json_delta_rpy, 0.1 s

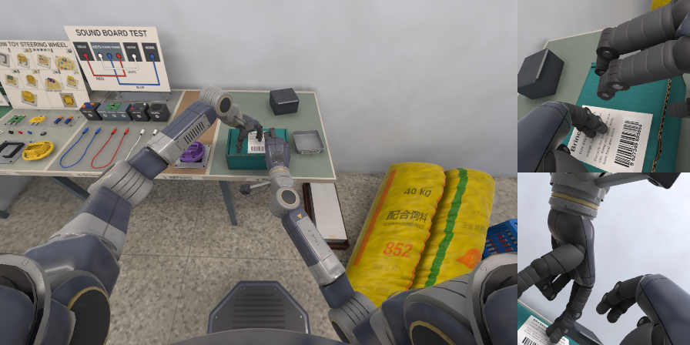R 576 -35 139, 82 5 -58, 58 4 82, 60, tips 15 9 125, 24 84 126, 6 83 126, -10 41 66, -21 39 60. L 616 36 109, -6 7 -100, -71 70 9, 87, tips 15 3 125, 24 -96 126, 6 -102 125, -10 -40 66, -21 -39 60. Base. Head 0 54. Camera 105 1 632, 59 0 -81, 0 -100 0

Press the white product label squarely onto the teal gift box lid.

{"right": {"position": {"x": 1.0, "y": -11.7, "z": 3.6}, "rotation": {"roll": -0.2, "pitch": 1.1, "yaw": 1.1}, "grip": 0.73, "middle": {"middle_x": 0.0, "middle_y": 0.9, "middle_z": 0.0}}, "left": {"position": {"x": -5.6, "y": 0.1, "z": 2.3}, "rotation": {"roll": 0.0, "pitch": 0.1, "yaw": -0.2}, "grip": 0.91, "middle": {"middle_x": -0.1, "middle_y": 1.6, "middle_z": -0.2}}}
